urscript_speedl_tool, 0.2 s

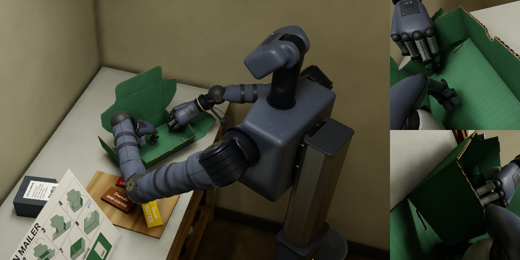R -28 1459 1596, -50 79 35, -69 -12 -71, 0, tips 13 42 123, 24 53 126, 6 52 124, -10 43 56, -22 42 51. L -133 1464 1487, -8 99 11, -75 1 -67, 49, tips 14 -15 124, 23 -80 125, 7 -79 125, -10 -41 64, -21 -39 58. Base. Camera 1486, 3 68 73, 100 -4 0

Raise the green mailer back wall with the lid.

speedl(in_tool([-0.001, 0.000, 0.002, 0.00, -0.01, -0.02]), a=5) # right
rq_move(255) # right
set_thumb([0.000, 0.000, 0.000]) # right
set_index([0.000, 0.000, 0.000]) # right
set_middle([0.000, 0.000, 0.000]) # right
set_ring([0.000, 0.000, 0.000]) # right
set_little([0.000, 0.000, 0.000]) # right
speedl(in_tool([0.028, 0.006, -0.149, 0.00, 0.05, -0.86]), a=5) # left
rq_move(210) # left
set_thumb([0.008, -0.078, -0.018]) # left
set_index([-0.005, 0.044, -0.005]) # left
set_middle([-0.001, 0.045, -0.010]) # left
set_ring([0.000, 0.000, -0.007]) # left
set_little([0.002, 0.000, -0.005]) # left
set_base([0.000, 0.000, 0.00])
